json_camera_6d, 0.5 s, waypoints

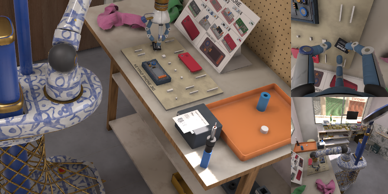R 56 -259 2181, -8 84 54, -11 -55 83, 41, tips 0 -33 146, 23 13 146, -23 13 146. Base. Camera 1351, 10 -73 -68
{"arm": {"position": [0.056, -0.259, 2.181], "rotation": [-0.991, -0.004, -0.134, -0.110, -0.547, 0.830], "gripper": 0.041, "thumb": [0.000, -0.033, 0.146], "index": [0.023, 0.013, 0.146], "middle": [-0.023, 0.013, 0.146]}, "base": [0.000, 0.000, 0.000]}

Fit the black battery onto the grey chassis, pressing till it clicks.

{"arm": {"position": [0.056, -0.258, 2.184], "rotation": [-0.991, -0.004, -0.133, -0.109, -0.550, 0.828], "gripper": 0.041, "thumb": [0.000, -0.028, 0.147], "index": [0.025, 0.014, 0.147], "middle": [-0.025, 0.014, 0.147]}, "base": [0.000, 0.000, 0.000]}
